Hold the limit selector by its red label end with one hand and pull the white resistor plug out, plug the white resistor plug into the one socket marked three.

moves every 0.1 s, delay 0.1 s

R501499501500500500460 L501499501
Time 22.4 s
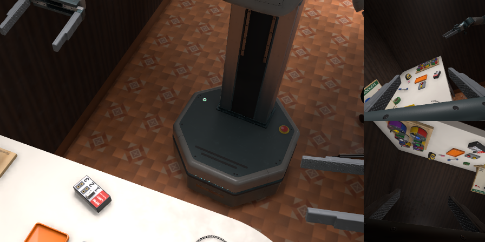C553 R412647425468507405595511469128e419660570 L557652328402507519520531593128e656676388

R501499501497501492460
R501499501493501479460
R500499501488503463474
R500499501483504450500e520547487
R502501497486505454500e518549477 L500499501
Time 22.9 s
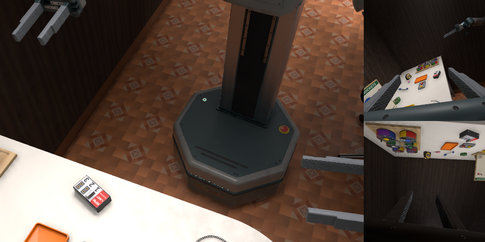C553 R412647424468507405593481468062e421665569 L557652328402507519520531593128e656676388

R505504491493506468500
R509507482501508482500e495522455
R512510476505510488500e486511443
R514511472507512488500e486513428
R515513470509514487500e492519413
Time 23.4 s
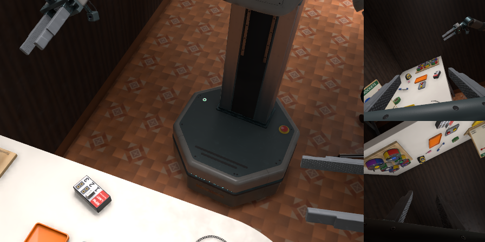C553 R414650418461516409572443460062e423680554 L557652328402507519520531593128e656676388

R516514468509514486500e502522403
R518514466510514486500e510520398
R519515466510514486500e518514398
R520515465511515485500
R520515466511515485500
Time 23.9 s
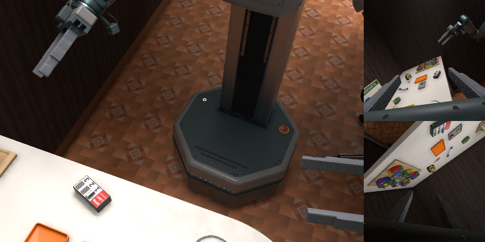C553 R421657403448537423548437438062e424688514 L557652328402507519520531593128e656676388

R520515466510515485500
R520515468510514485500
R519512471508512487500e524489439
R517509475507510489500e492464460
R514508479506509491500e468442476
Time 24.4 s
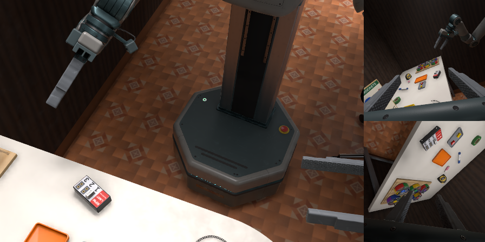C553 R430664388445559441520440422062e435687478 L558652328402507519520531593128e656676388

R512510479507511490500e460425478
R514514476508513487500e474426471
R517515471510514485500e492436462
R520515469510514484500e508450457
R522514468510515484500e519463456
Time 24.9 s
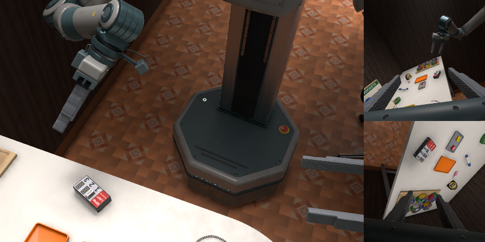C553 R437669376446574459495449414062e425659464 L558652328402507519520531593128e657676388

R522514468509515483500e526471457
R522515467509515483500e529471458 L500498502
R522515468509514484500e530470461
R523516468509514484500e532468462
R522517470509514484500e534468464
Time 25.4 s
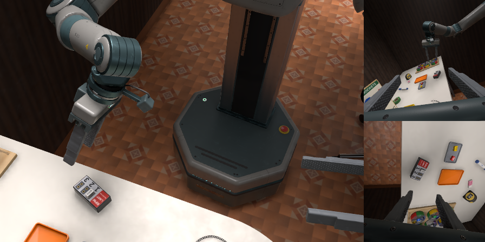C553 R446676361459590483464467412062e436644446 L558652328402507519520531593128e657676388

R521521472509515484500e537471467
R519524474508515485500e542480469
R514531482507514486500
R509538491506512487500
R503539499505510489500
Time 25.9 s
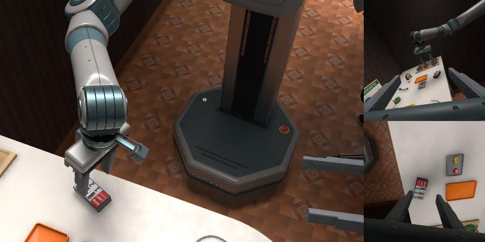C553 R454687350478598504440490420062e452633431 L558652328402507519520531593128e657676388

R500535503504507492500
R499523504502504495500
R500512503
hold
hold
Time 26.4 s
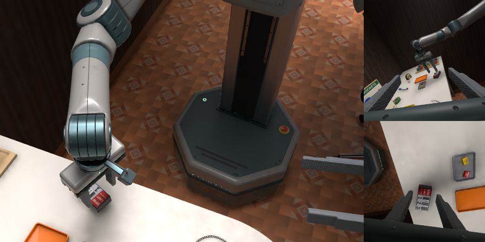C553 R455698350489599511433500425062e458637428 L558652328402507519520531593128e657676388

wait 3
R499498503
hold
hold
R500499503
hold
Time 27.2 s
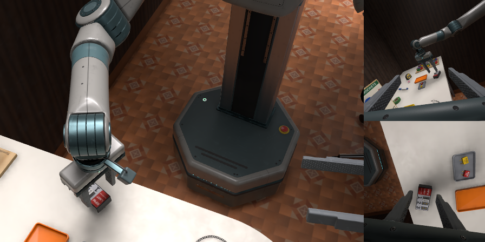C553 R454698350489599510433500425062e458638428 L558652328402507519520531593128e657676388

hold
R499507502
R497516503
R496525504
R496529504
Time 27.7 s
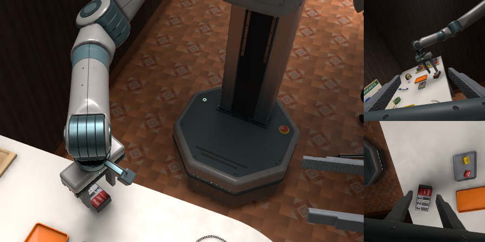C553 R454700350489599510433500425062e458639429 L558652328402507519520531593128e657676388

R497527504
R498523504
R499518504
R499513503
R499507502
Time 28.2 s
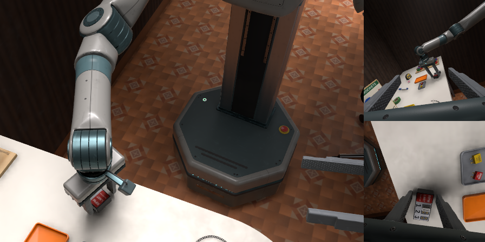C553 R453712351489599511433500425062e458645430 L558652328402507519520531593128e657676388

hold
hold
hold
R500499502500500500460
R500499502500500500460
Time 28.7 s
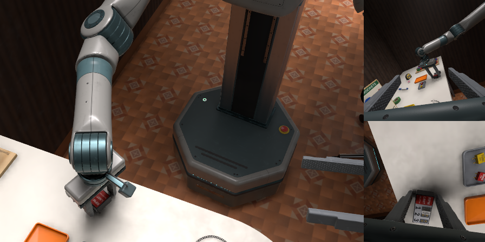C553 R453714351488599510433500425062e459646430 L558652328402507519520531593128e657676388

R500499502500500500460
R500499502500500500490
R500499502500500500490
R500499502500500500490
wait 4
R500490502 L494501504500499499460
R500480503500501500500 L487504507501498498460
R499469503500505500500 L478507511502496497460
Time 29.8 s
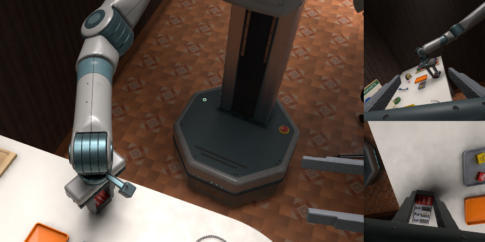C553 R453714351488599511433500425045e459646430 L557652328402507519520531593126e657677388

R498466503500510500500 L472509513503495496460
R497472504500516500500 L469511515503495495460
R497482504500520500500 L468512515503495495475
R496491504500522500500 L467512515503494495500
R496496504500523500500 L467512515503494495500
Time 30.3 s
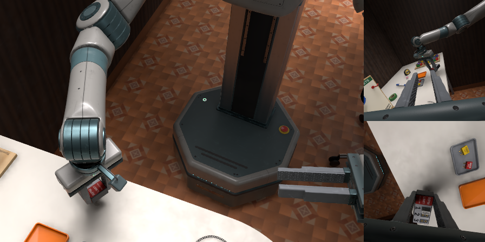C553 R452702352490599512422500438045e457640429 L546656333402513513516526595032e657679390

R496498504500523501500 L467512516503494495500
R497499505500523501500 L467512516503494495500
R497498504500523501500 L467512516503494495500
R497498504500524500500 L468512515503494495500
R497499504500524500500 L468512515503494495500
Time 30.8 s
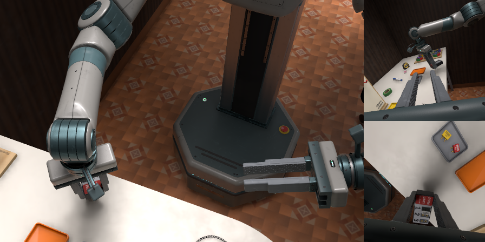C553 R450702353495599515405500469045e459639428 L531662339402520505509520597032e655681390

R497499505500524500500 L468511515503494495500
R497499505500523500500 L467511516503495495500
R496499505500523500500e501494499 L467512516503495495500
R496499504500523500500 L468512516503494495500
R496498504500524500500 L468512515503494495500
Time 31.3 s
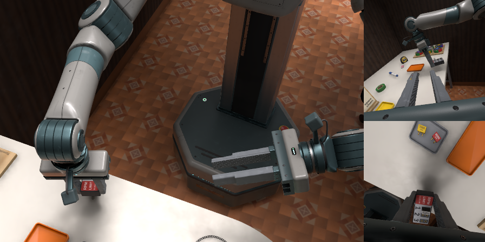C553 R449702354500599516400500504045e459638428 L517668346404528498502515599032e649681388

R497498504500524500500 L468512516503494495500
R497498504500523500500 L468512516503494495500
R497499504500523500500 L468512516503494495500
R497499504500523500500 L468512515503494495500
R497499504499523500500 L468513516503494495500
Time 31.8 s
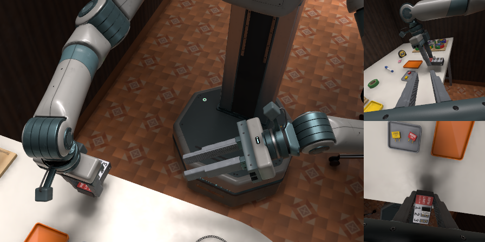C553 R447701354506599515408499539045e457638429 L503674352407535491494511599032e638685387

R497499504499523500500 L468512515503494495500
R497499504500524500500 L468512516503494495500
R497498504500524499500 L468512515503494495500
R497498503500523499500 L468513515503494495500
R497499503500523500500 L468513514503494495500
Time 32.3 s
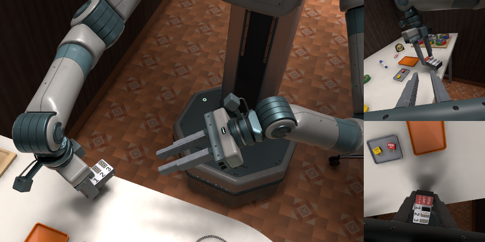C553 R446702355511599512428500570045e454640431 L489680358411542484486506599032e622690388

R497500503500523500500 L468514513503495495500
R497501503500524500500 L468515512503495495500
R497507503500523500500 L468515510503495495500
R497515503500522500500 L468516508503494495500
R498524503500515500500e499511504 L469517505503494495500
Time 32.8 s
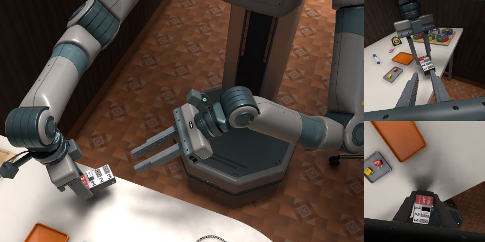C553 R444703355514599507457500590045e450644434 L474687363416550480478503598032e605694391

R499527502 L470518501503495496500
R501523502 L472518497502496496500
R501515501 L476518495502496497500
R501507501 L481514495501497498500
R501503502 L486510496501498498500
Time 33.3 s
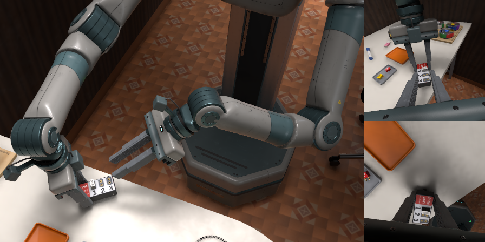C553 R443713355515599505469500595045e450649436 L461695363421556476471500596032e590694394

L493505498
hold
hold
L501499500
hold
hold
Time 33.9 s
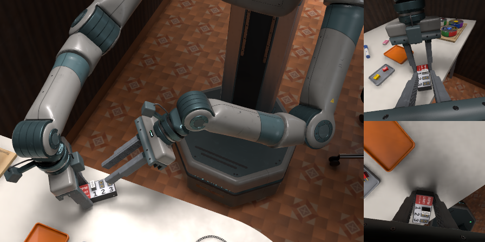C553 R443714355515599505469500595045e450650436 L457698362422558475470500595032e586694395

hold
R502499502 L501498501
R503499502
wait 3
L496502500
L490506499500499501500
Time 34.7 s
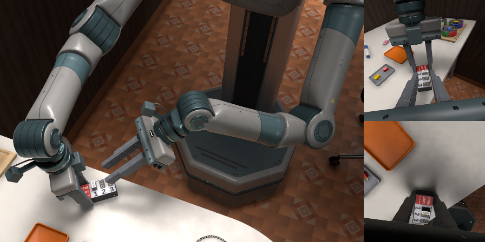C553 R444714356515599505469500595045e450650436 L457698362422558475470500595032e586694395

L483511497
L480513495
L481512495
L484510495
L488508497
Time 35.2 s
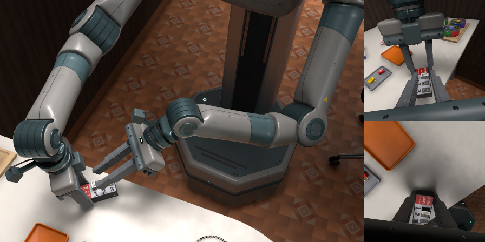C553 R444714356515599505469500595045e450650436 L451703360422557475469500595032e581693397

L492506497
L496503499
L498501500
hold
hold
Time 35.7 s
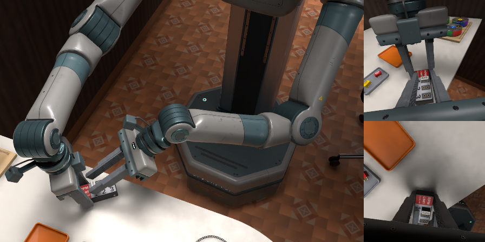C553 R444714356515599505469500595045e450650436 L447705359422557475469500595032e578693397

hold
L501499501500500500468
hold
R501499501500501500500
hold
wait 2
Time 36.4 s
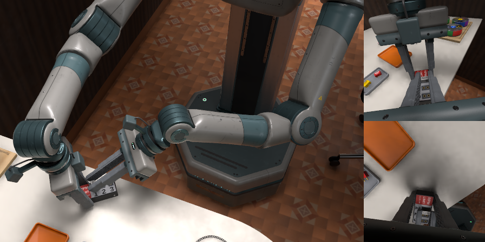C553 R444714356515599505470500595045e450650436 L447706359422557475469500595019e578693397

L501496501
L501494501
L501490501
L501486501
L502483502
L504483502
R501500502 L510489504
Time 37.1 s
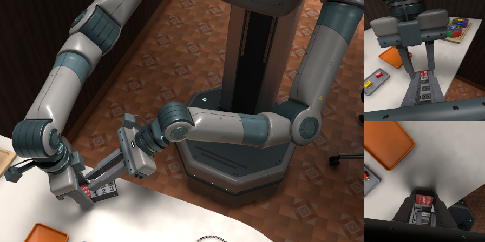C553 R444714355515599505470500595045e450650436 L447703359422557475469500595019e577692396

L514494504
L519497506
L521500506
L518502507
L514505505
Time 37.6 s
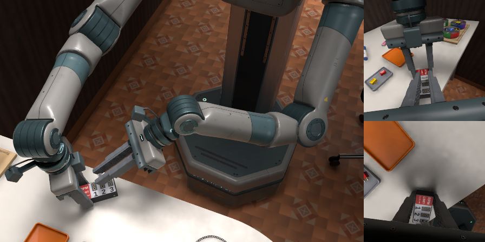C553 R444714355515599505470500595045e450650436 L453700361422557475469500595019e582693396

L508506504
L504506502
hold
hold
hold
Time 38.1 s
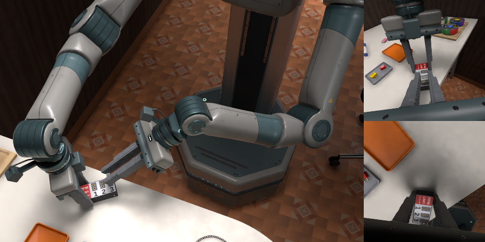C553 R444714356515599505470500595045e450650436 L456702362422557475469500595019e586696397

hold
L501499500
L501500500
hold
L501501500
L501501501
L501502501
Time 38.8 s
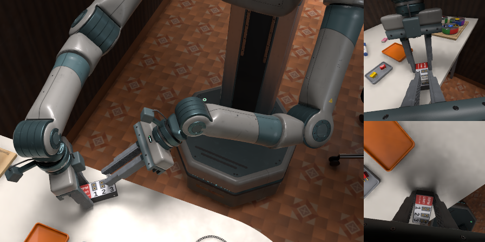C553 R444714356515599505470500595045e450650436 L456703362422557475469500595019e586696397

L501503501
L501504501
L501507501
L501509500
L501511501500500499500
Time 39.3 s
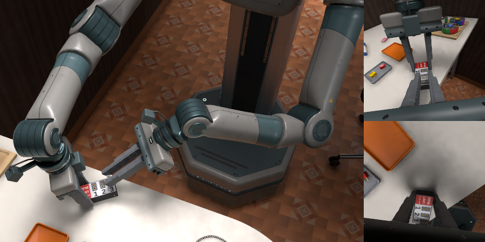C553 R444714356515599505470500595045e450650437 L456704362421556474469500595019e586696397

L501513500
L501512500
hold
L501505501
L501502501
L501499501
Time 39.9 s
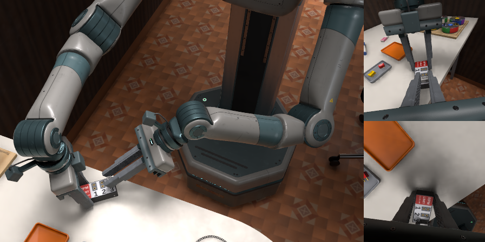C553 R444714356515599504470500595045e450650436 L456706362421556475469500595019e587697398

L501497501
hold
L501496501
hold
L501497501
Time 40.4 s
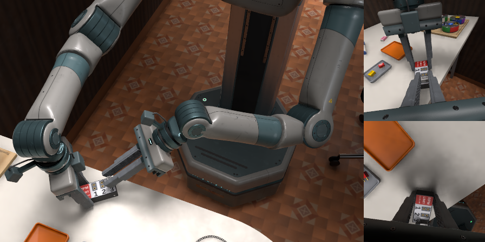C553 R444714356515599505470500595045e450650436 L456705362422557475469500595019e586697398

hold
hold
L501498501
L501499501500500500521
hold
L501500501
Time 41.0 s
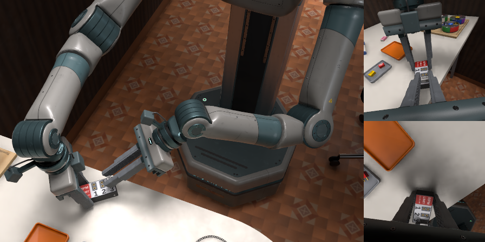C553 R444714356515599505470500595045e450650436 L456705362422557475469500595034e586696397

hold
L502499501
L509494503
L517487505
L528476507
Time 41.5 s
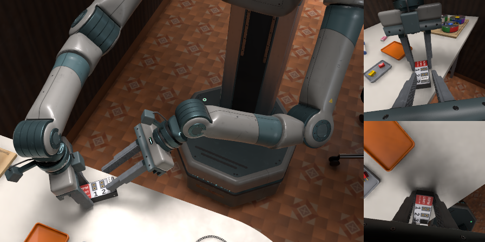C553 R443714356515599505470500595045e450650436 L457705362422557475469500595040e587696397

R501497501 L536467509500500500540
R501490502 L540461508
R502480502500499500500 L540458507
R502470502500495500500 L538458505
R503466501500490500500 L534462504
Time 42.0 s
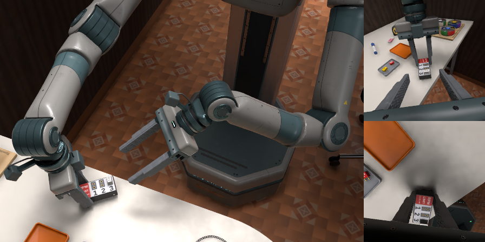C553 R444712356515599505470500595045e449649436 L472691365422557474469500595080e597695393

R504472501500485500500 L527469503
R505482500500480500500 L520477502
R505491501500478499500 L512486501
R504495501500477499500 L506493501
R504498501500477500500
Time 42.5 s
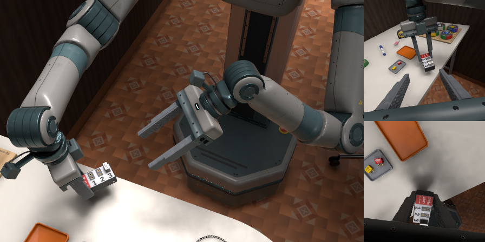C553 R445702355513599508448500586045e451643434 L483679366422557474469500595080e603691388

R505498501500476500500
R505499501500476501500
R504499501500477500500
R504499501500477500500
R505498501500477500500
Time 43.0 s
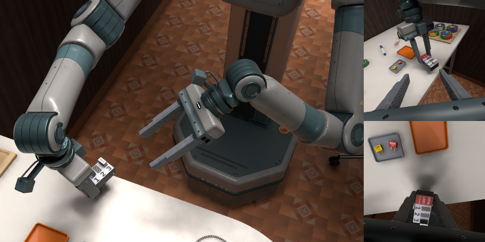C553 R446702355510599513422500562045e455640431 L483679366422557475469500595080e603691388

R505498501500476500500
R504498501500476500500
R504498501500477500500
R504498501500477500500
R504499501500477500500
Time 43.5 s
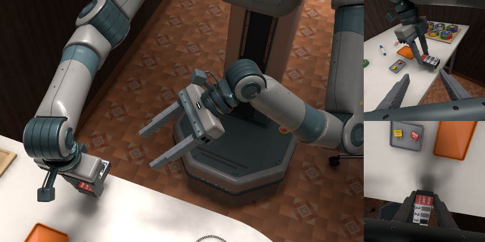C553 R448702354505599515405500530045e458638428 L483679366422557475469500595080e603691388

R504499501500476500500
R504499501500476500500
R505498501500477500500
R505498500500477500500
R504499500500477500500e502497500
